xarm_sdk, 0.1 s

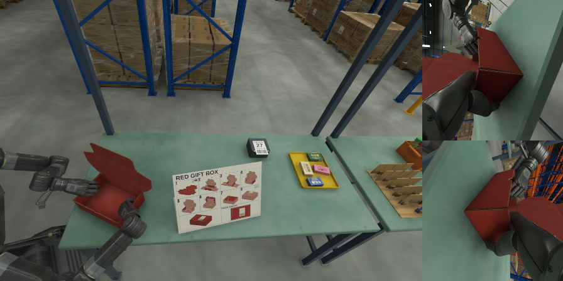R 568 -257 27, 50 37 -78, -55 83 4, 9, tips 15 34 125, 21 58 124, 4 58 126, -12 58 121, -27 59 109. L 430 -51 26, 54 26 -80, -58 81 -12, 11, tips 16 -33 124, 21 -58 124, 4 -60 124, -13 -61 122, -28 -63 109. Base. Camera 539 -802 1014, 45 54 -71, 82 -56 9
right.set_servo_cartesian([567.5, -257.0, 26.8, 176.7, 38.2, -148.4])
right.set_gripper_position(77)
right.move_thumb(15.2, 34.3, 124.6)
right.move_index(20.8, 58.0, 123.6)
right.move_middle(4.0, 58.0, 125.7)
right.move_ring(-12.5, 58.3, 121.3)
right.move_little(-27.0, 59.0, 108.9)
left.set_servo_cartesian([430.3, -50.7, 25.9, -171.2, 35.8, -139.2])
left.set_gripper_position(97)
left.move_thumb(16.3, -33.1, 124.4)
left.move_index(20.7, -57.9, 123.7)
left.move_middle(4.1, -60.2, 123.7)
left.move_ring(-12.8, -61.2, 121.8)
left.move_little(-27.5, -63.3, 109.4)
base.move(0.0, 0.0, 0.0)

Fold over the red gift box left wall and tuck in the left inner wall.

right.set_servo_cartesian([567.5, -257.4, 25.9, 176.6, 38.4, -148.6])
right.set_gripper_position(165)
right.move_thumb(15.2, 27.3, 123.6)
right.move_index(20.8, 65.0, 123.6)
right.move_middle(4.0, 65.0, 124.7)
right.move_ring(-12.5, 65.3, 121.3)
right.move_little(-28.0, 66.0, 108.9)
left.set_servo_cartesian([429.8, -51.7, 25.8, -171.2, 35.9, -139.2])
left.set_gripper_position(185)
left.move_thumb(16.3, -26.1, 124.4)
left.move_index(20.7, -64.9, 124.7)
left.move_middle(4.1, -67.2, 124.7)
left.move_ring(-12.8, -69.2, 121.7)
left.move_little(-27.5, -71.3, 109.4)
base.move(-0.2, 0.0, 0.0)
